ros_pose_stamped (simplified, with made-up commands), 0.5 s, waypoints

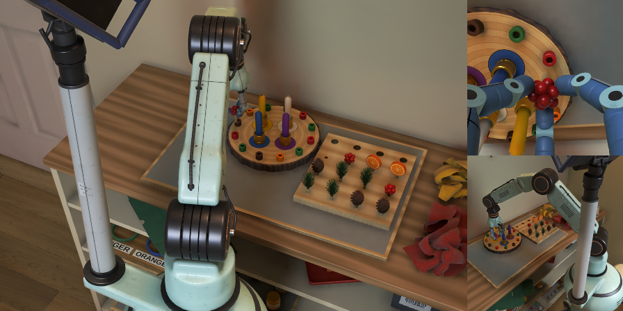R 537 207 149, 0 0 -100, 55 84 0, 23, tips 0 -20 146, 17 10 146, -16 9 146. Base. Camera -690 -456 1258, 64 35 -68, 45 -89 -4
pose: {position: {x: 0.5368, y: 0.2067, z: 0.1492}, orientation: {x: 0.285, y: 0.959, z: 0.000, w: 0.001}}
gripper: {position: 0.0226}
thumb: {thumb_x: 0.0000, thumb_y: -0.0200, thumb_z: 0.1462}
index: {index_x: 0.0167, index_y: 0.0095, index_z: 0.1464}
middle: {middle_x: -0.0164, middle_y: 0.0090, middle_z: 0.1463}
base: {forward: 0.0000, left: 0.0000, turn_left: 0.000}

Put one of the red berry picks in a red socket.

pose: {position: {x: 0.5365, y: 0.2113, z: 0.1113}, orientation: {x: 0.284, y: 0.959, z: 0.002, w: 0.002}}
gripper: {position: 0.0074}
thumb: {thumb_x: 0.0000, thumb_y: -0.0128, thumb_z: 0.1424}
index: {index_x: 0.0074, index_y: 0.0038, index_z: 0.1414}
middle: {middle_x: -0.0085, middle_y: 0.0038, middle_z: 0.1423}
